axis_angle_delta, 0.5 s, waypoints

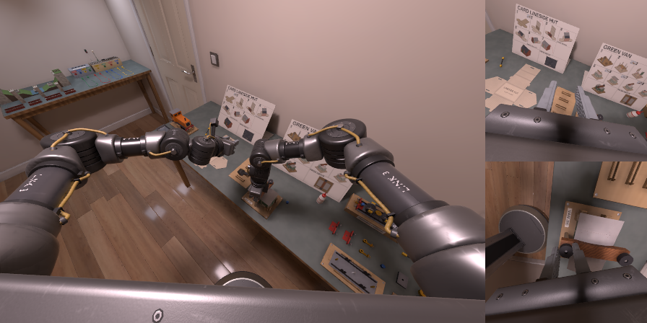R 499 -46 116, -1 0 -100, 96 -26 -1, 25. L 644 72 330, 78 -37 -50, -42 -91 1, 36. Base. Camera 127 3 806, 64 3 -76, 4 -100 0

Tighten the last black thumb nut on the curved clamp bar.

right position: 0.0 0.0 0.1; rotation: -0.01 0.00 -1.00 70.5; gripper: 0.0
left position: 0.0 0.0 0.0; rotation: 0.60 0.65 0.46 0.2
base: 0.0 0.0 0.0
